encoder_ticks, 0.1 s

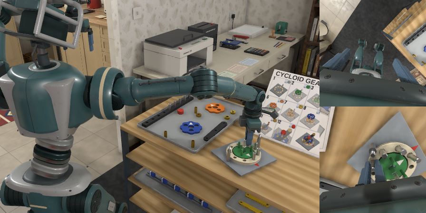R joints 17 105 -54 67 -60 64 39, 243 -720 45, -1 0 -100, -98 -20 1, 11. L joints 137 19 -96 93 -45 97 -106, 351 28 372, 0 0 -100, 0 -100 0, 110. Torso joints 358. Base. Camera -868 -571 780, 86 17 -47, 19 -98 -1
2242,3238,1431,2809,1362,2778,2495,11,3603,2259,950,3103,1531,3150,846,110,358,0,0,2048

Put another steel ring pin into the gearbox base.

2240,3230,1430,2804,1360,2774,2494,0,3603,2258,950,3102,1531,3150,846,110,358,0,0,2048
